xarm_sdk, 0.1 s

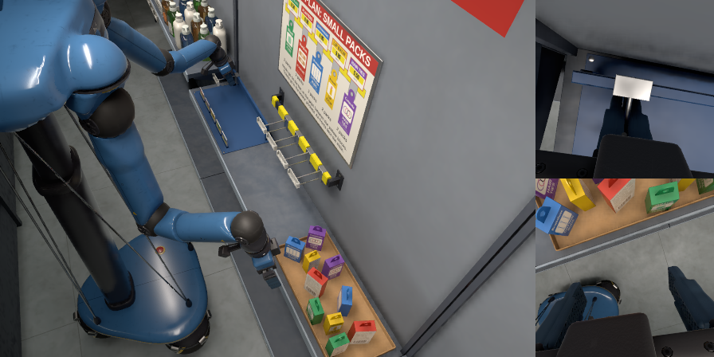R 377 -459 987, 29 -3 -96, -10 -99 0, 94. L 576 558 840, 36 2 -93, 5 -100 0, 8. Base. Camera 141 -951 1988, 26 60 -76, 94 -35 4
right.set_servo_cartesian([377.2, -458.8, 987.2, 180.0, -16.8, -5.8])
right.set_gripper_position(850)
left.set_servo_cartesian([576.3, 558.5, 840.1, 179.9, -20.8, 2.7])
left.set_gripper_position(71)
base.move(0.0, 0.0, 0.0)

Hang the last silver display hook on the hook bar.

right.set_servo_cartesian([377.2, -458.9, 987.2, 180.0, -16.8, -5.8])
left.set_servo_cartesian([575.9, 558.7, 841.5, 180.0, -20.8, 2.7])
left.set_gripper_position(0)
base.move(0.0, 0.1, 0.0)
